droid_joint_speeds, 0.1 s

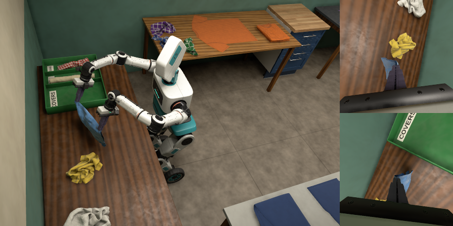R joints 107 15 -88 51 91 -82 -72, 681 -100 231, 40 14 -91, -86 -30 -42, 1. L joints 120 30 -101 86 92 -89 -17, 580 182 234, 40 14 -91, 86 30 42, 2. Torso joints 265. Base. Camera 686 1254 1606, -31 -59 -74, -93 34 12

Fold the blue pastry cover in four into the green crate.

[0.00, 0.00, 0.00, 0.00, 0.00, 0.00, 0.00, 1.00, 0.00, 0.00, 0.00, 0.00, 0.00, 0.00, 0.00, 1.00, 0.000, 0.000, 0.000, 0.00]
